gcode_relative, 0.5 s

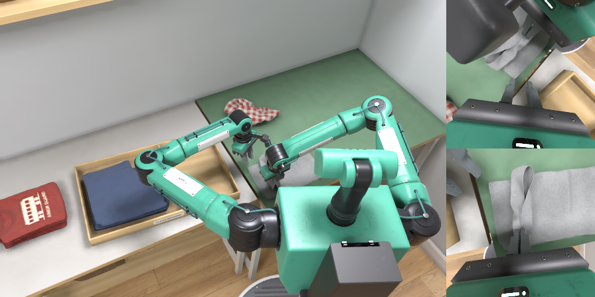R 454 93 832, 23 -7 -97, 41 -90 16, 2. L 523 192 874, -7 -21 -98, -79 60 -7, 25. Base. Camera -506 367 2166, 64 -4 -76, -4 -100 3

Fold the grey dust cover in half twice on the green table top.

T1 G91 G1 X-14.4 Y18.5 Z-11.3 A-5.4 B-2.3 C0.1 S0.0
T2 G91 G1 X6.6 Y-4.2 Z-2.4 A-1.9 B-1.8 C-11.8 S28.2
